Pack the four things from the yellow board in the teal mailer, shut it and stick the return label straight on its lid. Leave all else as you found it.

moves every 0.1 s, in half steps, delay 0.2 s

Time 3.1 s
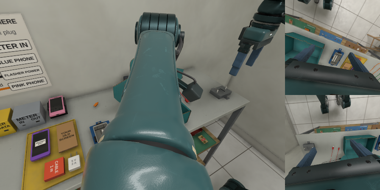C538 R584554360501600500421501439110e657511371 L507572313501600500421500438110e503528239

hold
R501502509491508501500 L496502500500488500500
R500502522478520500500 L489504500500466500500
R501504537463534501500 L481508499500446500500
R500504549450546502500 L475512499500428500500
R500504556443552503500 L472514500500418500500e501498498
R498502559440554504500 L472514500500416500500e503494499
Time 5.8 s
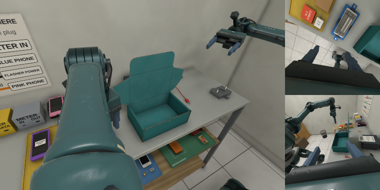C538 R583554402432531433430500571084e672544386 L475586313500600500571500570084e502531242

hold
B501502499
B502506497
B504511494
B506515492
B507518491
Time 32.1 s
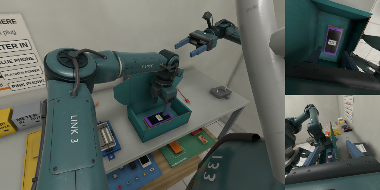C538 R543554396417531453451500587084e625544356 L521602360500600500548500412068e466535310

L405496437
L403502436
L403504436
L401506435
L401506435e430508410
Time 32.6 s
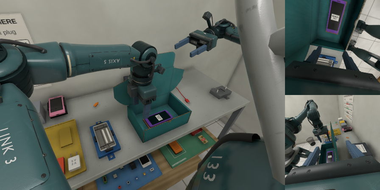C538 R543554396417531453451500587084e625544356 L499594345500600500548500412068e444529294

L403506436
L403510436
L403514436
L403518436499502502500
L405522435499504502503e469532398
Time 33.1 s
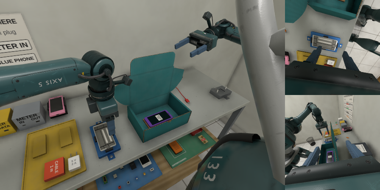C538 R543554396417531453451500587084e625544356 L472596328501600500548500412068e424533269

L407524436497504501500
L412524440497504501500
L425522449499504502500
L444518461
L469510479
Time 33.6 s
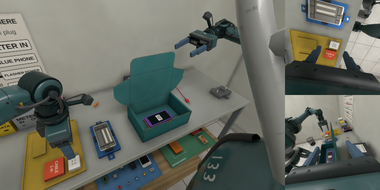C538 R543554396417531453451500587084e625544356 L446601311500600500545500411071e416543241

hold
hold
hold
L491518496
L481540495500502500500
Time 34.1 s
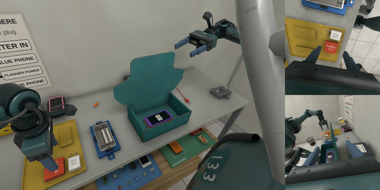C538 R543554396417531453451500587084e625544356 L438604306500600500544500410071e416547234

L477552493
L481556495
L487550495
L493542497
L496534499
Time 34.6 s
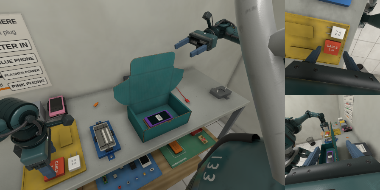C538 R543554396417531453451500587084e625544356 L434614304500600500544500410071e415551232

L498530499
L500518500
L500506500
L500504500500500500480
hold
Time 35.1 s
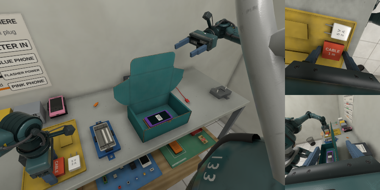C538 R543554396417531453451500587084e625544356 L433623304500600500544500410071e415553232

hold
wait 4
L499504504502500501490
hold
hold
hold
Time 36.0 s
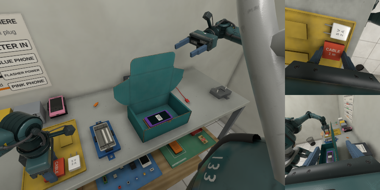C538 R543554396417531453451500587084e625544356 L433623304500600499544499410057e415553232

hold
L499480502e501490496
L501452503
L514424508
L529410518
L550408532
L567420543498498499500e504448562
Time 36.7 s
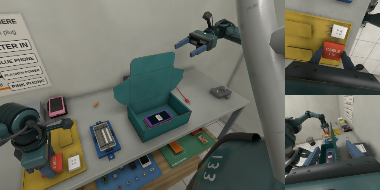C538 R543554396417531453451500587084e625544356 L433616304500600500544500410057e415550232

L585446553500496500500e510448583
L596474561501494498500e517452595
L601494565501494498500e526458605
L601498565e536464606
L603500566501498498500e544472607
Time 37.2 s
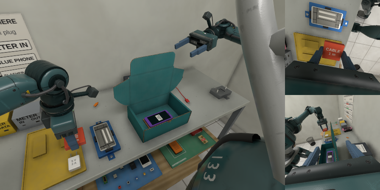C538 R543554396417531453451500587084e625544356 L454595317500600500546500411057e418537251

L604500569e553476607
L601502570
L602502568
L602500568
L601500570
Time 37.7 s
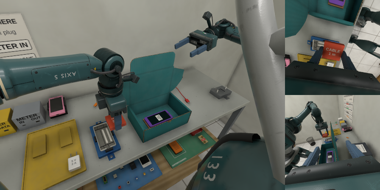C538 R543554396417531453451500587084e625544356 L483595335500600499548499412057e432530280

L601500570e591498579
L602500568
L601500570
L596502568
L584502559
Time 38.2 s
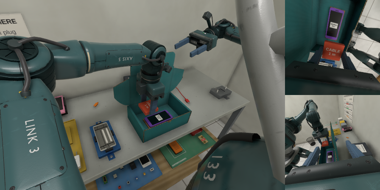C538 R543554396417531453451500587084e625543356 L512595353500600499548499412057e456529303

L564500545
L535498527
hold
hold
hold
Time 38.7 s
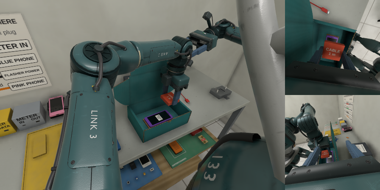C538 R543554396417531453451500587084e625544356 L532595365500600499548499412057e478534313

hold
hold
L497526503
L496552505
L497572503
L499578502
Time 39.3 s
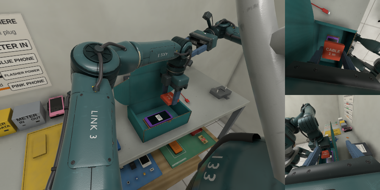C538 R543554396417531453451500587084e625544356 L531597366500600500548500412057e478535314

L500566500
L500552500
L500540500
L499530502
L497516501
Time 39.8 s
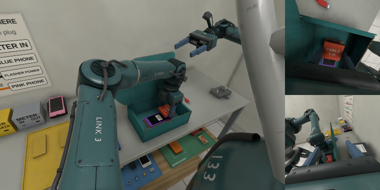C538 R543554396417531453451500587084e625544356 L531615366500600500548500412057e478544316

hold
hold
L500502500502500501510
hold
L500500500500500500500
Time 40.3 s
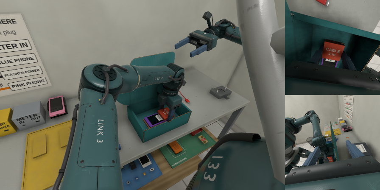C538 R543554396417531453451500587084e625544356 L531619367500600500548500412057e478546316

hold
L501482498
L501454498e500466494
L500426496e497454490
L500406489
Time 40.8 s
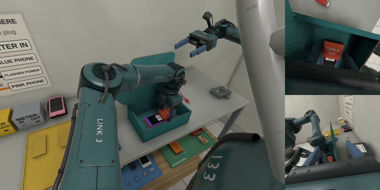C538 R543554396417531453451500587084e625544356 L531617366500600500548500412067e478545316

L479410477
L444430457
L414460440
L400484433
L394498430
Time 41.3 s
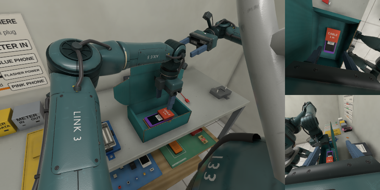C538 R543554396417531453451500587084e625544356 L523595359500600501548501412067e470532310

L394504430e401490425
L393504432
L391504432
L390506431
L392510430
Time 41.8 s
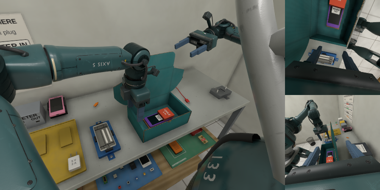C538 R543554396417531453451500587084e625544356 L497594343500600501548501412067e442528292

L401512435497494501500e441518404
L416514446497484501500e457516417
L436512460500470500496e472514435
L455512472500452500500
L468508479498440499496
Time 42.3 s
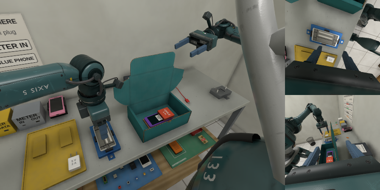C538 R543554396417531453451500587084e625544356 L467597325500600500556500417067e423533266

L472508483498436499500
L472508483500436500500
L473510481499436502500e494502472
L472510483500438500495e496502473
L472508483500438500500
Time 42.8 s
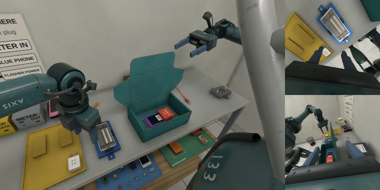C538 R543554396417531453451500587084e625544356 L458599319500600500592500461060e419536256

L471510480500436500497
L473510481500436500500
L474510483500440500500
L475510486500446500500
L483508489500462500500
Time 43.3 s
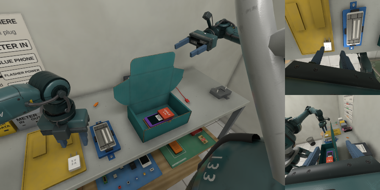C538 R543554396417531453451500587084e625544356 L451602314500600500598500520052e417538248

L493504495500482500500
L498500499500496500497
hold
hold
hold
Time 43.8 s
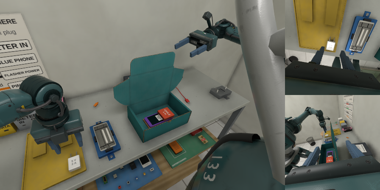C538 R543554396417531453451500587084e625544356 L448603312500600500591500543049e417541244

hold
L500520494e501500498
L501542487
L501554486500498500500
L501558486
L502550490
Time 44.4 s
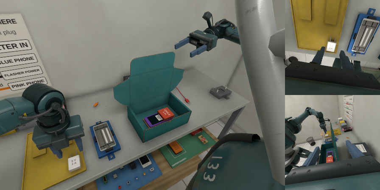C538 R543554396417531453451500587084e625544356 L448609311500600500591500542049e416541243

L500542494e496522499
L501536498e497522503
L501532498
L500518500
L500506500
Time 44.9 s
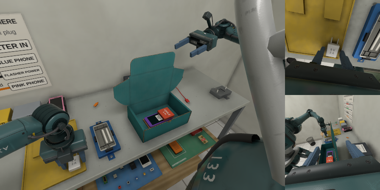C538 R543554396417531453451500587084e625544356 L448621309500600500590500543049e415547243

hold
L500504500500500500481
hold
hold
hold
hold
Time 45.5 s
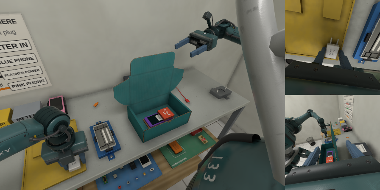C538 R543554396417531453451500587084e625544356 L448623309501600501590499543038e415548244

hold
hold
L496504499499500502490
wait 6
L496480499
L498454499
L510428508
L521414519
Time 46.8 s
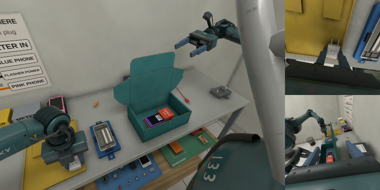C538 R543554396417531453451500587084e625544356 L448622309500600500590500543035e415548243

L528414526498506499500e509458532
L534424528498514499500e511454537
L527450524500532500500
L519474516500550500500
L515488512500558500500
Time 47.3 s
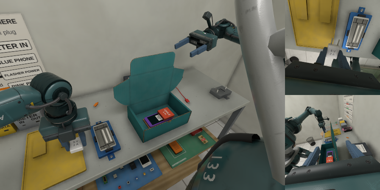C538 R543554396417531453451500587084e625544356 L454600314500600500592500538035e417539248

L514492514500560500500
L516494515500560500500
L516496513500558500500
L518498514500558500500e506492522
L519500516500558500500
